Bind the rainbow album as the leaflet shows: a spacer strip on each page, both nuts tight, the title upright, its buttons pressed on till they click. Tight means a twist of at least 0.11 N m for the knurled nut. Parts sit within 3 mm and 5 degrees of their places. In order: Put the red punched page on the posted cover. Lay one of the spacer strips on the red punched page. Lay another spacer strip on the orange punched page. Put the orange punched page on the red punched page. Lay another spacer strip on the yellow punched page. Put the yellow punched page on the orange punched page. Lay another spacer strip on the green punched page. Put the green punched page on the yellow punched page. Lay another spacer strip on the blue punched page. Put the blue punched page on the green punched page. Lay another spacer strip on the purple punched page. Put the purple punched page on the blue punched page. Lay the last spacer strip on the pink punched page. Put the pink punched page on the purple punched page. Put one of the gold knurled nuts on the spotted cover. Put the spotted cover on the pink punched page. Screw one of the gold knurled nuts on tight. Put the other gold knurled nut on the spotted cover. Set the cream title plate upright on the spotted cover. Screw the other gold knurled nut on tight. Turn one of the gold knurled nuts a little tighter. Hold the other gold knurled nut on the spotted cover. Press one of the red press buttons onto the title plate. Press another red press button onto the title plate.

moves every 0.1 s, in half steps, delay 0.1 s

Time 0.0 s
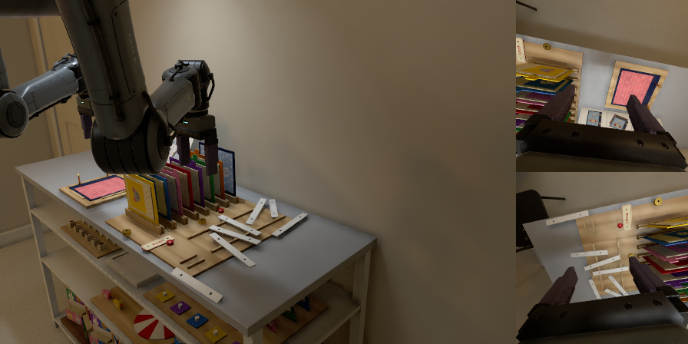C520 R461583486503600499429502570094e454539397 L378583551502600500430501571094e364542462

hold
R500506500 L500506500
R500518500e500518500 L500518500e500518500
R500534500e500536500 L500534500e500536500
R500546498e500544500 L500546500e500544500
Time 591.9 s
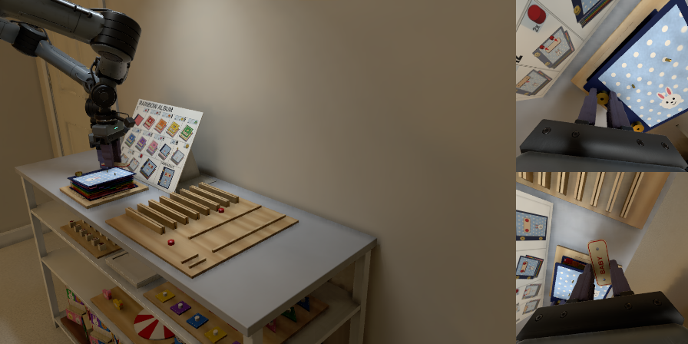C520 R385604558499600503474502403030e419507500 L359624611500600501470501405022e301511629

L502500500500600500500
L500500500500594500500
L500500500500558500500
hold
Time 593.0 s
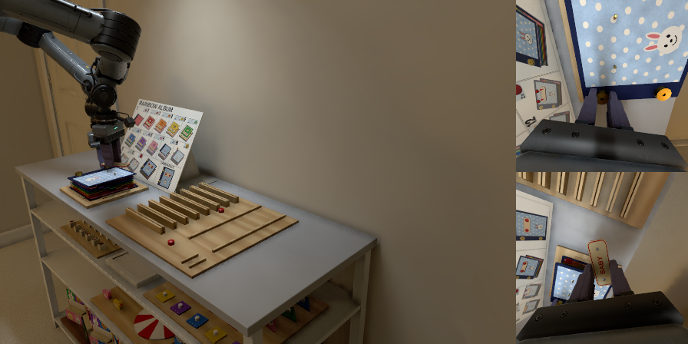C520 R385604558499600503474502403030e419507500 L358624611501600502413501450022e307504629

hold
hold
hold
L500500500500492500500
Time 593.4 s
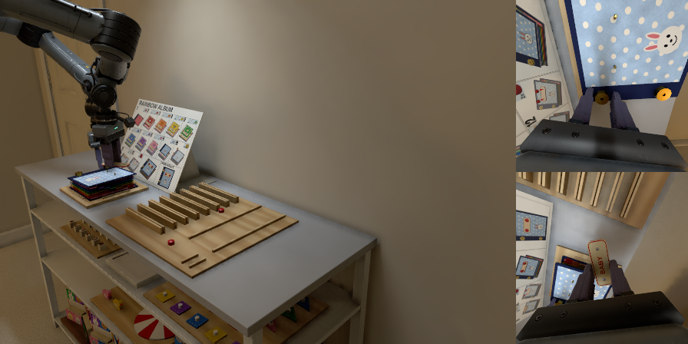C520 R385604558499600503474502403030e419507500 L358624611501600502413501450033e307504629

L502500500500456500500
L502500500500418500500
L500502500500402500500
L500500500500400500500
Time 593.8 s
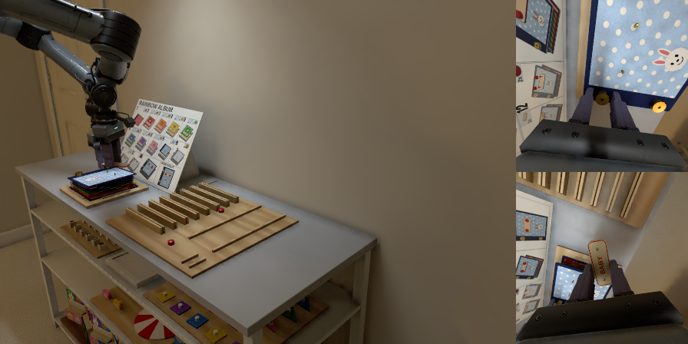C520 R385604558499600503474502403030e419507500 L359624611500600502442501419033e303508629

L500500500500400500500
L500500500500398500500
L498500500500398500500
L498500500500400500500
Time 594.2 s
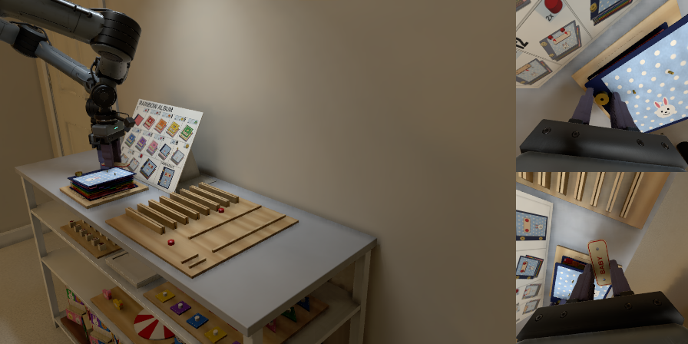C520 R385604558499600503474502403030e419507500 L360624611499600501517501401033e299515629

L500500500500400500500
L502500498500398500500
L500502498500398500500
L500502500500400500500
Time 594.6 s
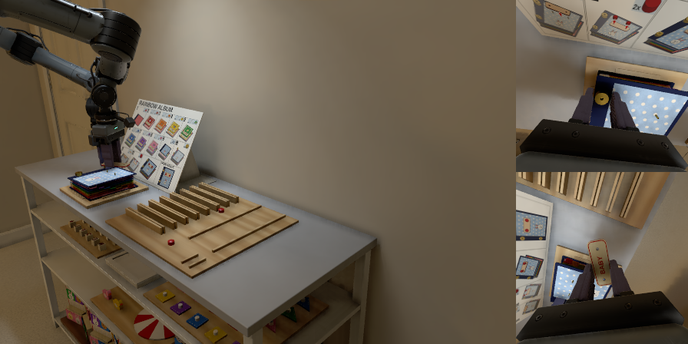C520 R385604558499600503474502403030e419507500 L360624612498600500582501442033e295521627

L498500500500400500500
L500500500500400500500
L500502500500400500500
L500500500500398500500
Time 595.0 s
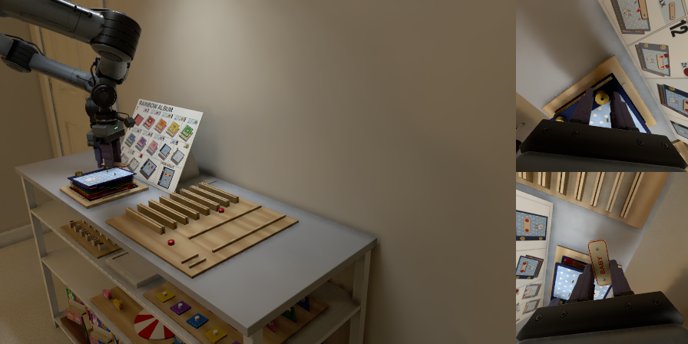C520 R385604558499600503474502403030e419507500 L360624613499600498599501516033e291527624

L500500500500398502500
L500500500500400502500
L500500498500400500500
L500500498500398500500
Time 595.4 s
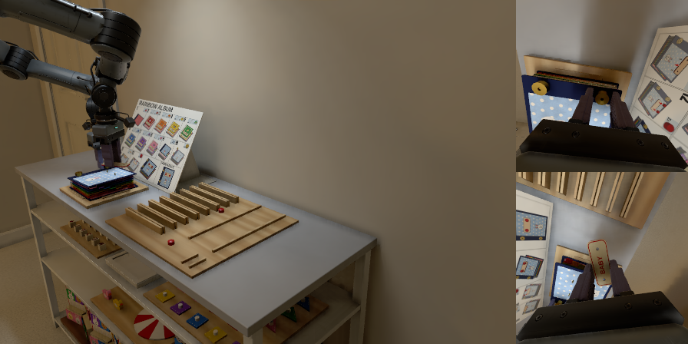C520 R385604558499600503474502403030e419507500 L359624613500600498558502581033e289532620

L500502500500400500500
L502502500502400500500e493516485
L500500500502398500500
L500500500500406500500
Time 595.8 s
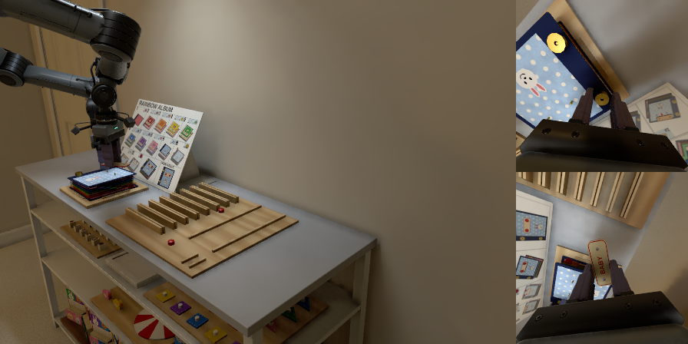C520 R385604558499600503474502403030e419507500 L358624612501600499484501599033e287537616

L500500500500444500500
L500500500500482500500
hold
L500500500500500500496
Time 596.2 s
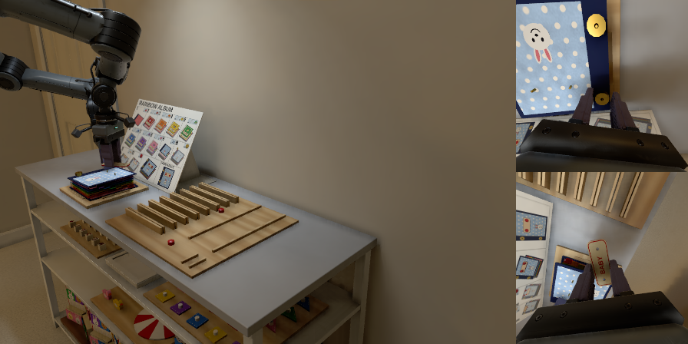C520 R385604558499600503474502403030e419507500 L358624612502600499450501587033e286538615

hold
L500500500
hold
hold
L500500500500500500496
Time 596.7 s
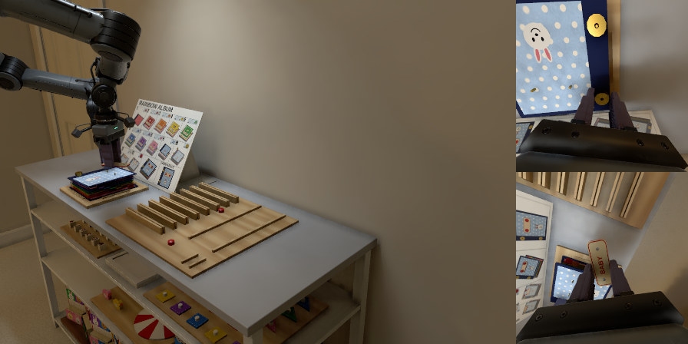C520 R385604558499600503474502403030e419507500 L358624612502600500450501587029e286538615

hold
L500500500500500500496
hold
L500500500500500500496
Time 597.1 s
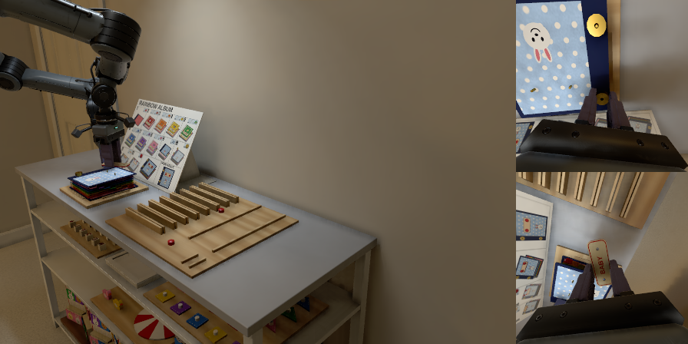C520 R385604558499600503474502403030e419507500 L358624612502600500450501587022e286538615

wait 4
L500500500500544500500
L500500500500588500500
L500500500500600500500
L500500500500600500500
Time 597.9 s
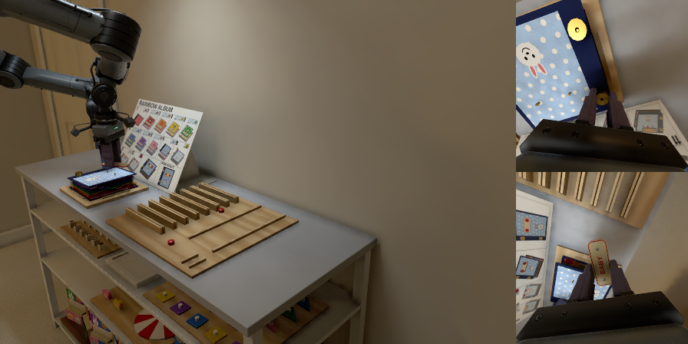C520 R385604558499600503474502403030e419507500 L358624613501600499482501598022e287536617

L500500498500602500500
L502500498500602502500
L502500498500600502500
L500500500500600500500
